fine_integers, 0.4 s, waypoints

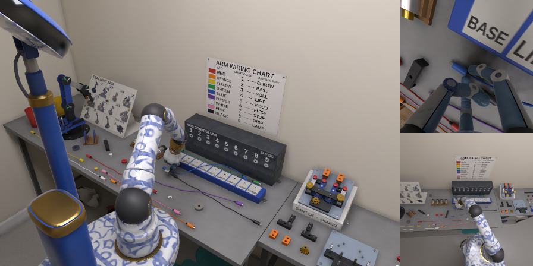R 541 324 816, 1 36 -93, -3 -93 -36, 21, tips 0 28 102, 12 6 146, -12 6 146. Base. Camera -380 -597 1841, 67 52 -53, 62 -79 1
54116,32372,81644,-27692,470,-106,2085,0,2808,10222,1214,595,14612,-1226,605,14604,0,0,0

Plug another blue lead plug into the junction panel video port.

54023,32455,81028,-27704,457,-64,0,0,2810,10186,-454,-40,13679,490,-23,13674,9,-6,1
